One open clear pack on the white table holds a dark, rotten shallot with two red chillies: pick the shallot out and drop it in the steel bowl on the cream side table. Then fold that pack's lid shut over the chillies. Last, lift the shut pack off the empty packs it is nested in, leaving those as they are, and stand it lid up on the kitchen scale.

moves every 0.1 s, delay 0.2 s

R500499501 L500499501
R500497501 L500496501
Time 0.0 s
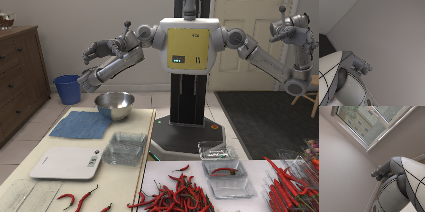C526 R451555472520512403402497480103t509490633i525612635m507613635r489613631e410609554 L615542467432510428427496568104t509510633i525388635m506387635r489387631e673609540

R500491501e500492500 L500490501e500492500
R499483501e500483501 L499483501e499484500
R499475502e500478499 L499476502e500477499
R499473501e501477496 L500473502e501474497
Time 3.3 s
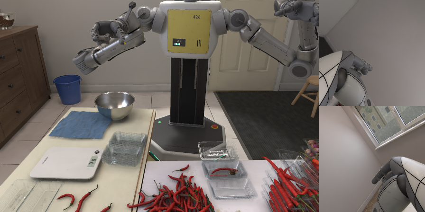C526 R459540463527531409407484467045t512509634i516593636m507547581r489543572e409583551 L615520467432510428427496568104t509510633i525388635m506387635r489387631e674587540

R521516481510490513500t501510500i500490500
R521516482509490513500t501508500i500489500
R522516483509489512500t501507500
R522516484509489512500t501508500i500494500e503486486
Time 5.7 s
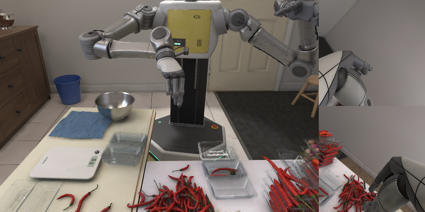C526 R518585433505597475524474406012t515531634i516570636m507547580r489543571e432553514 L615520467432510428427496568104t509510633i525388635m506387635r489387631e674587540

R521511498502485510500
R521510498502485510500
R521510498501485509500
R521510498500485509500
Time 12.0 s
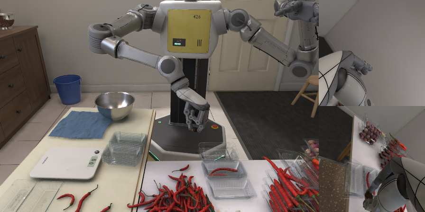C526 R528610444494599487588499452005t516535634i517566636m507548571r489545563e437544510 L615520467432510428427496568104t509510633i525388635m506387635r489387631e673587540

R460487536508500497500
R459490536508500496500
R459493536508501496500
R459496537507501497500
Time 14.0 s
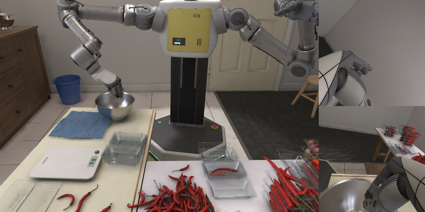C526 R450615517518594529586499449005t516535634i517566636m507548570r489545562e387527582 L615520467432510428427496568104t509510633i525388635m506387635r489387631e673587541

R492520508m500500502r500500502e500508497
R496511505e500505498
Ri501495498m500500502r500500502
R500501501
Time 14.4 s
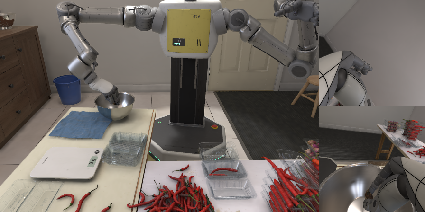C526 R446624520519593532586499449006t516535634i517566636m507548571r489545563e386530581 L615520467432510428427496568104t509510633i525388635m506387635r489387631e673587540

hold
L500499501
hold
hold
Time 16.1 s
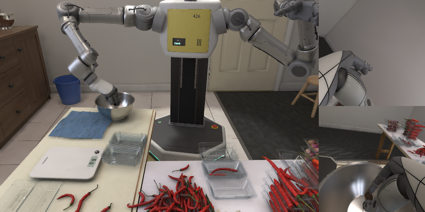C526 R446625520519593532586500449009t516532635i517568636m507548573r489545565e386530581 L615520467432510428427496568104t509510633i525388635m506387635r489387631e673587541

Ri500502500m499501504r500499505
Rm500500502
Rm500500502
Rm500500502
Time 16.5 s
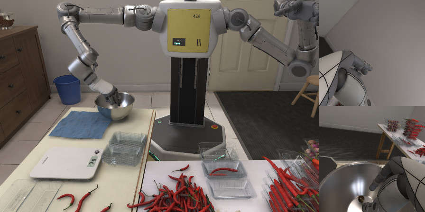C526 R446625520519593532586500449017t515528635i516574636m507548576r489544570e386530581 L615520467432510428427496568104t509510633i525388635m506387635r489387631e673587541

hold
Rm500500502
hold
Rm500499501
R501496501t500497500i500502500m500499501
R501490501t499494500i500506500
R500478501t499491500i500509500
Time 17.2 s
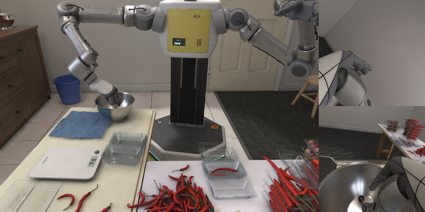C526 R446625520519593532586500449016t515528635i516574636m507547579r489544571e386530581 L615520467432510428427496568104t509510633i525388635m506387635r489387631e673587541

R499465501t499490500i500510500
R499461497502500503500t499489500i500510500
R497468491504501508500t499489500i500511500
R495480485506503512500t499489499i500511499
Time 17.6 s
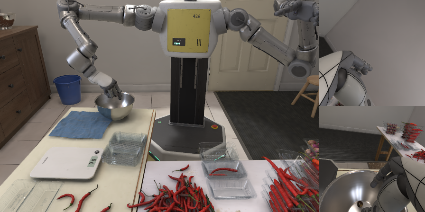C526 R446612520518593532586502449035t513515635i516586636m507547580r489544571e387524585 L615520467432510428427496568104t509510633i525388635m506387635r489387631e673587541

R494492481506504515500t499490499i500511499
R494500478505504517500t499489499i500510500
R495502477504504517500t498489500i500510501e506503470
R498501475502505517500t498489500i500510500e508501468
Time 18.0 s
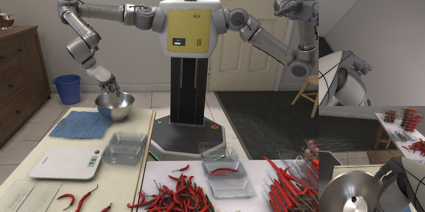C526 R443607512500592540581523446056t511502634i516601635m507547580r489544571e388523577 L615520467432510428427496568104t509510633i525388635m506387635r489387631e673587541

R500500472500506518500t499492499i500507498
R503500470497507518500i500504499
R505500469495507517500
R508500469493507516500
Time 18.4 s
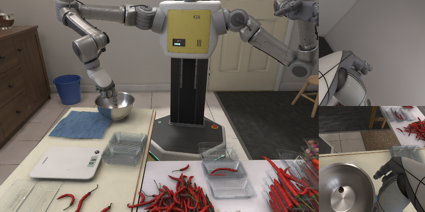C526 R441608502483589542569541441072t509491633i516611634m507547580r489544571e390523568 L615520467432510428427496568104t509510633i525388635m506387635r489387631e674587540

R512500467491507515500
R516500466489507513500
R519500467487507512500
R522500468486507510500
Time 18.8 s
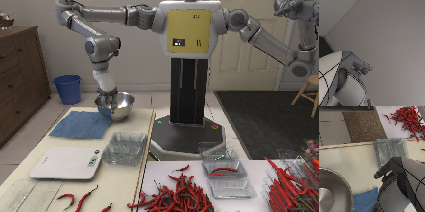C526 R445608488468587536551549429074t509490633i516612634m507547580r489544571e395525555 L615520467432510428427496568104t509510633i525388635m506387635r489387631e674587540

R525500468484506508500
R528500468483505507500e517513472
R531500470482505505500
R534500473482504503500
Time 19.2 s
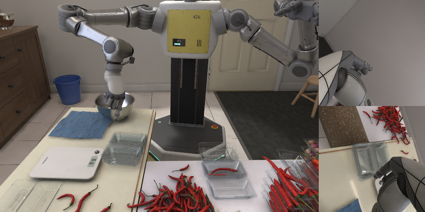C526 R455608471457588520536537414074t509490633i516612634m507547580r489544571e403531540 L615520467432510428427496568104t509510633i525388635m506387635r489387631e674587540

R536501475481503501500
R538501477481502499500
R539501480481502498500e521526480
R541501483481501497500e522526481
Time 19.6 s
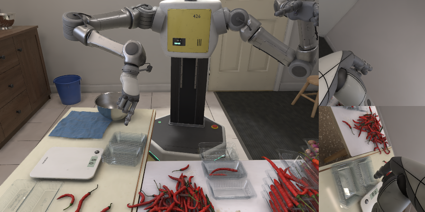C526 R470607458456590499530513405074t509490633i516612634m507547580r489544571e411540530 L615520467432510428427496568104t509510633i525388635m506387635r489387631e673587541

R542501485482500495500e521527484
R543501488482499494500e520529487
R543501491482499493500
R544501494483498492500
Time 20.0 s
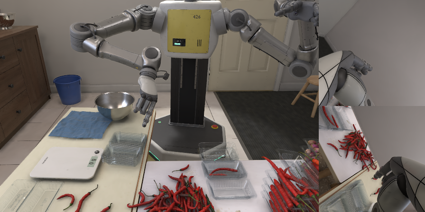C526 R486608451460589479528490405074t509490633i516612634m507547580r489544571e418548524 L615520467432510428427496568104t509510633i525388635m506387635r489387631e674587540

R544501496484497491500
R544502499484496490500e521530495
R543502502484496489500e521529497
R543502505485495489500e521530499
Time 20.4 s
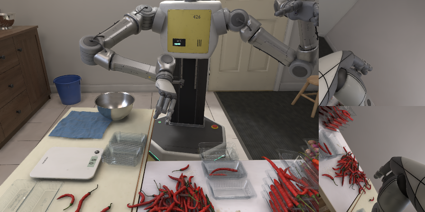C526 R505607447472585456528464411074t509490633i516612634m507547580r489544571e427561520 L615520467432510428427496568104t509510633i525388635m506387635r489387631e674587540

R542503507486494489500e521530501
R542503510487493488500e520529502
R541503513488493488500e519528504
R541503514488492487500e520528505
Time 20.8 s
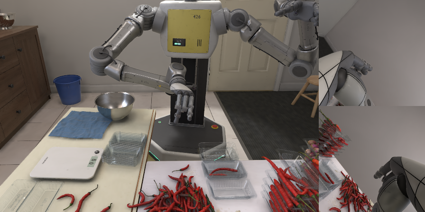C526 R527608448492576436526439425074t509490633i516612634m507547580r489544571e439576519 L615520467432510428427496568104t509510633i525388635m506387635r489387631e674587540

R540503515488492487500e520525505
R540504515488492487500e522524505
R540505513488492488500e525523505
R534513505490493490500e524520504
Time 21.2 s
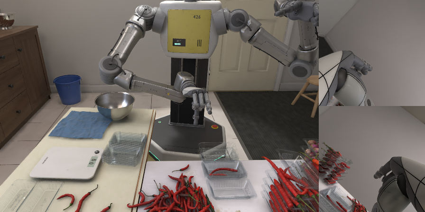C526 R546609454512563424520423439074t509490633i516612634m507547580r489544571e448587521 L615520467432510428427496568104t509510633i525388635m506387635r489387631e674587540

R522526493494495493500e521515503
R511528486497497496500e516510502
R503521487e510505501
R500511493e505502500
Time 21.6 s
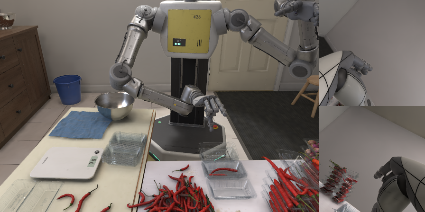C526 R557617452524553419515415449074t509490633i516612634m507547580r489544571e457594522 L615520467432510428427496568104t509510633i525388635m506387635r489387631e674587540

R499504497e502500499
R499500500
hold
hold
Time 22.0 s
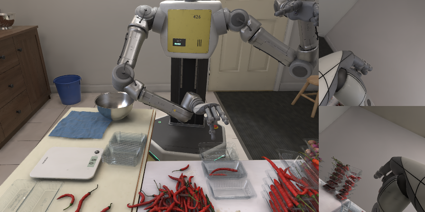C526 R557621449525553419515415449074t509490633i516612634m507547580r489544571e458594522 L615520467432510428427496568104t509510633i525388635m506387635r489387631e674587540

hold
hold
R498499501
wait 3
R500499494
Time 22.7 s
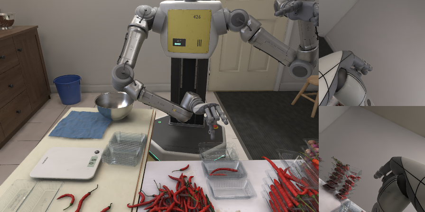C526 R557621450525553419516415449074t509490633i516612634m507547580r489544571e458594522 L615520467432510428427496568104t509510633i525388635m506387635r489387631e674587540

R500499488
R501499483
R501499482
R501496485e507494494
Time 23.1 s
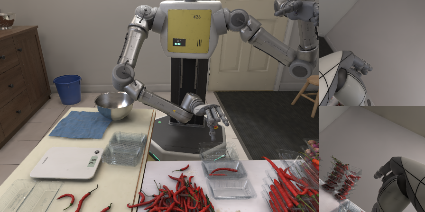C526 R557621445525553419516415449074t509490633i516612634m507547580r489544571e459593521 L615520467432510428427496568104t509510633i525388635m506387635r489387631e674587540

R500492490e504493494
R499486493e501492494
R499480494e499491494
R500475490e500488492
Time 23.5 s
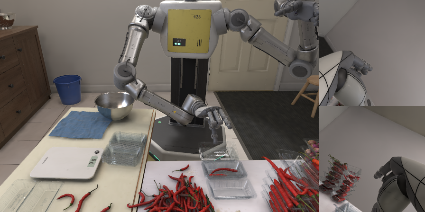C526 R557619440525553419515415449074t509490633i516612634m507547580r489544571e461591519 L615520467432510428427496568104t509510633i525388635m506387635r489387631e674587540

R500473485e502486490
R500474480e504485489
R500477476e506485489
R500482473e509486489
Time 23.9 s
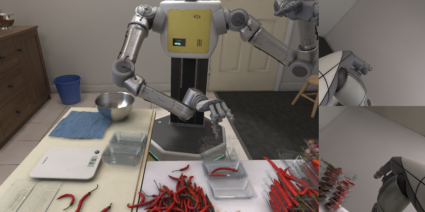C526 R558609434525553419515415449074t509490633i516612634m507547580r489544571e460586516 L615520467432510428427496568104t509510633i525388635m506387635r489387631e673587540

R500486471e511487490
R500492470e514490492
R500497469e517492493
R500503469e520495494
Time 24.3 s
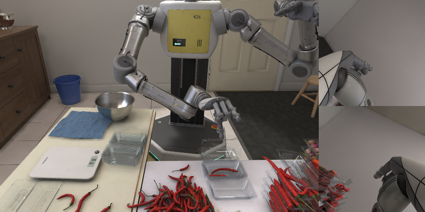C526 R558602422525553419516415449074t509490633i516612634m507547580r489544571e463580512 L615520467432510428427496568104t509510633i525388635m506387635r489387631e674587540

R500508471e523497494
R500513473e525499496
R500517475e529501497
R500522479e531504500
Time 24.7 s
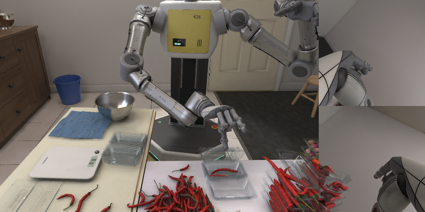C526 R558605408525553419515415449074t509490633i516612634m507547580r489544571e470577509 L615520467432510428427496568104t509510633i525388635m506387635r489387631e674587540

R500523483501501500500e531505502
R500512489506501501500
R501497495511501503500
R500492500514500505500
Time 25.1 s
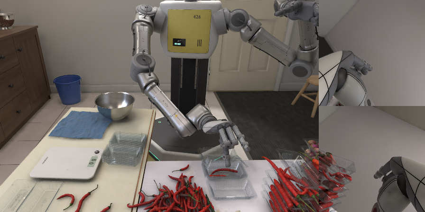C526 R559614399524554419515416448074t509490633i516612634m507547580r489544571e482578509 L615520467432510428427496568104t509510633i525388635m506387635r489387631e674586540

R501495504516500505500
R502501506515500505500
R502507506513500504500
R501510504508500502500
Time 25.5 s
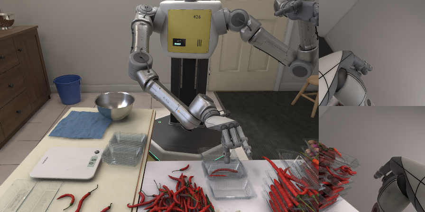C526 R559614400519573435521432430074t509490633i516612634m507547580r489544571e480574507 L615520467432510428427496568104t509510633i525388635m506387635r489387631e674587540

R500509502504500501500
R499508501
R499506501
Rt500499500
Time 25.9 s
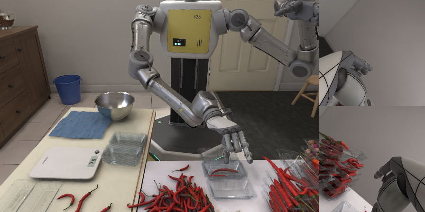C526 R560618401518579441522438425073t509490633i516612634m507547580r489544571e480574507 L615520467432510428427496568104t509510633i525388635m506387635r489387631e674587540

hold
Rt500497499
hold
Rt500497499
Ri501500500m500500504r500499502
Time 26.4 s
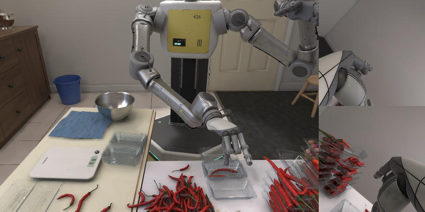C526 R559619401518579441522439424071t509492633i516612634m507547580r489544571e481575507 L615520467432510428427496568104t509510633i525388635m506387635r489387631e674587540

Ri504500501m499501522r499498515
Ri507500500m498523544r499507540
Ri507500501m499558547r498548556
Rm501560529r500567541
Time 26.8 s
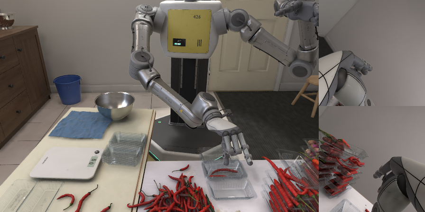C526 R559619401518579441522439424072t509492633i521611635m506551607r488541591e481575507 L615520467432510428427496568104t509510633i525388635m506387635r489387631e674587540

Rm502538508r500555515
Rm501515500
Rm500505499r501509498
R499499501t500497499
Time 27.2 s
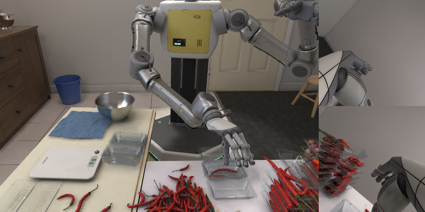C526 R560619401518579441522439424103t509492633i525612635m507610636r488609632e481575507 L615520467432510428427496568104t509510633i525388635m506387635r489387631e674587540

R499494502t499496499e499495498
R499488504t500502501i500496501m500499500r500498500
R497482506502499496500t501508501i500493501m500495500r500494500
R494481509506498492500t502512501i500490500m500492500r500491500
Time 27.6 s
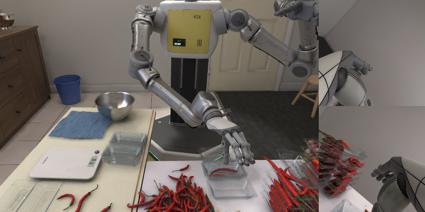C526 R559617402518579441522438424103t509490633i525611635m506612635r489612631e479572506 L615520467432510428427496568104t509510633i525388635m506387635r489387631e674586540

R491488508509497489500t502511500i500490500m500490500r500490500
R491498507511497488500t500502499i500497499m500490500r500494500
R491503507512497487500t500502500i500497500m500495500r500494500
R491503507512497486500t500501500i500499500m501500500
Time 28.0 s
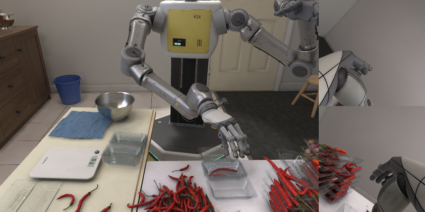C526 R557613405529581450518444419081t511503634i525599636m506602635r489601631e472570506 L615520467432510428427496568104t509510633i525388635m506387635r489387631e674587540

R490504507512497486500t501510500i500495500m500499500
R490503507511497486500t500501500i500499500
R489504507511497486500t500505500i500496500m500497500
R490505507512496486500t500497500i500501500
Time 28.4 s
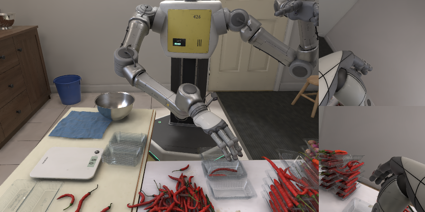C526 R554615408550581468510458410073t512508634i525596635m506599635r489597631e464571508 L615520467432510428427496568104t509510633i525388635m506387635r489387631e674587540

R490505507512497487500i500501500m500499500
R491505507512497487500
R491505507512497486500
R490505506511497487500
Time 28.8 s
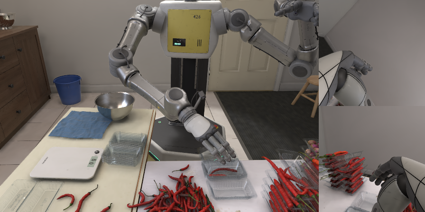C526 R551617412566573484508472404074t511506634i525597635m507597635r489597631e459572509 L615520467432510428427496568104t509510633i525388635m506387635r489387631e674587540

R492504506509497489500
R494502505507498492500
R496501503504499496500
hold
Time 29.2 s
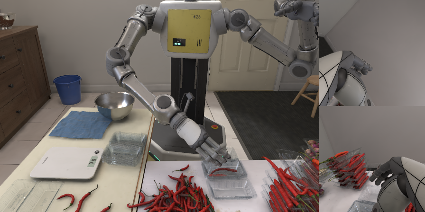C526 R549619414577563496508484402075t511506634i525597635m507597635r489597631e456571509 L615520467432510428427496568104t509510633i525388635m506387635r489387631e674587540

hold
R504503501500500500500t500501500i500498500m500498500r500498500
R509507502t500502500i500499500m500499500r500497500
R513512502t500507500i500496500m500498500
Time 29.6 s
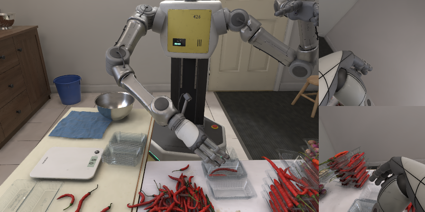C526 R548619414579562498508486401075t511506634i525597635m507597635r489597631e456571509 L615520467432510428427496568104t509510633i525388635m506387635r489387631e674587540

R515516501500500500500t500502500i500498500m500498500
R511516501t500503500i500497500m500498500
R505514502t500498500i500501500
R501511502500500500500i500501500
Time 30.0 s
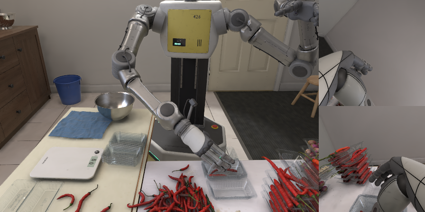C526 R554626414579561498509486401067t512510634i525593635m506594635r489594631e464576510 L615520467432510428427496568104t509510633i525388635m506387635r489387631e674587540

R500509501i500501500
R500505501
hold
hold
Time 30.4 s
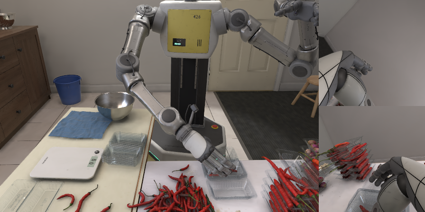C526 R555630415579562499509487401069t512508634i525594635m506594635r489594631e466579510 L615520467432510428427496568104t509510633i525388635m506387635r489387631e674587540

Rt500501500i500498500m500498500r499498500
Rt501505500i500495500m500495500r499495500
Rt501508500i500492500m500492500r500492500
Rt502510500i500490500m500490500r500490500
Rt502511500i500489500m500489500r500489500
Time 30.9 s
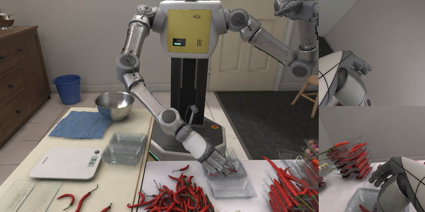C526 R555630415579562499509486401062t512511634i525590635m506590635r488591631e466579510 L615520467432510428427496568104t509510633i525388635m506387635r489387631e674587540

Rt500498500i500489500m500489500r500501500
Rt500501500i500500499m500501500r500499500
Rt500507499i500501499m500502499
Rt501510499m500502499r500499500
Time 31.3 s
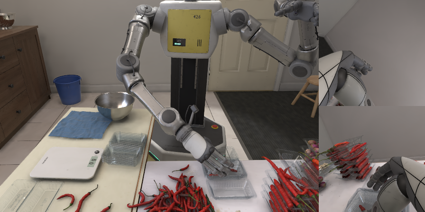C526 R555630415579562498509486401049t512513634i525577635m507580636r488587632e466579510 L615520467432510428427496568104t509510633i525388635m506387635r489387631e674587540

Rt501509499i500498500m500497499
Rt500507499i500497500m500495499r501498499
Rt500506499
Rt500506499
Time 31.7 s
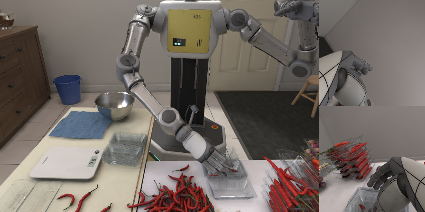C526 R555630415579562498509486401047t513517634i525578635m507582635r488589632e466579510 L615520467432510428427496568104t509510633i525388635m506387635r489387631e674587540

Rt500506499m500495499r500499500
Rt500506500
R500493501t500506500
R499487501
R498480501t500507499i500499500m500494499r500499500
